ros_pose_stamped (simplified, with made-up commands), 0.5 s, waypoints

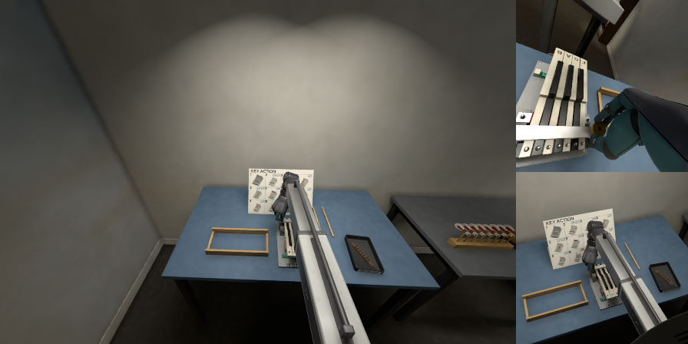R 709 57 118, 6 -4 -100, -84 54 -7, 18, tips 15 29 122, 24 61 123, 6 63 123, -8 29 64, -17 31 56. Base. Camera 43 174 872, 83 2 -56, 3 -100 0
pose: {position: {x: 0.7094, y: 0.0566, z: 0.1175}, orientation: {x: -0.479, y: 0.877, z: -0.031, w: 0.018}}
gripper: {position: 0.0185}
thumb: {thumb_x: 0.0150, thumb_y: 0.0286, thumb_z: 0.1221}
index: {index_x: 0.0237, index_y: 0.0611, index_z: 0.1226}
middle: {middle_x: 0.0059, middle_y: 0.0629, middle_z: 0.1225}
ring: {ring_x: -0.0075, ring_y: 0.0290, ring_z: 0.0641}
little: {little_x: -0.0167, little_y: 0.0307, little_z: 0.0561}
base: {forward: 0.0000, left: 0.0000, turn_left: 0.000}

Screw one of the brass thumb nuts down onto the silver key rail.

pose: {position: {x: 0.7094, y: 0.0565, z: 0.1146}, orientation: {x: -0.310, y: 0.950, z: -0.035, w: 0.011}}
gripper: {position: 0.0036}
thumb: {thumb_x: 0.0180, thumb_y: 0.0522, thumb_z: 0.1132}
index: {index_x: 0.0217, index_y: 0.0496, index_z: 0.1197}
middle: {middle_x: 0.0053, middle_y: 0.0522, middle_z: 0.1185}
ring: {ring_x: -0.0078, ring_y: 0.0293, ring_z: 0.0630}
little: {little_x: -0.0162, little_y: 0.0307, little_z: 0.0567}
base: {forward: 0.0000, left: 0.0001, turn_left: 0.000}
